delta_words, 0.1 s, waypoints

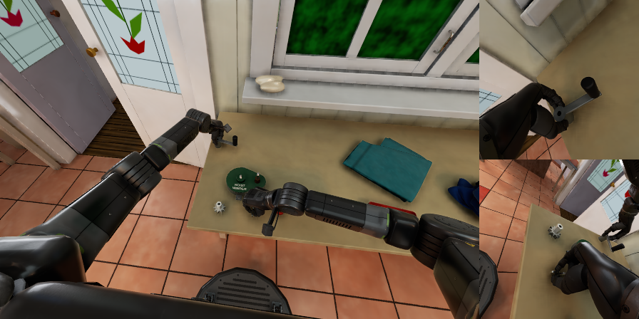R 47 663 280, 0 100 0, -83 0 56, 3, tips 15 35 124, 16 60 125, 7 45 63, -10 42 56, -22 42 51. L -102 640 616, 0 100 0, -29 -1 -96, 24, tips 15 -27 124, 24 -65 125, 7 -66 125, -10 -43 56, -22 -42 51. Base. Head 7 51. Camera 680, 0 79 62, 100 0 0

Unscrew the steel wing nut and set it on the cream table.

R down 1 away 1 close 3t500502499i500499499m500500501r500500500l501500500 L down 1 tipaway 0 close 15t502471490i499513495m499516493r500501500l501500501 B500500500 E496500
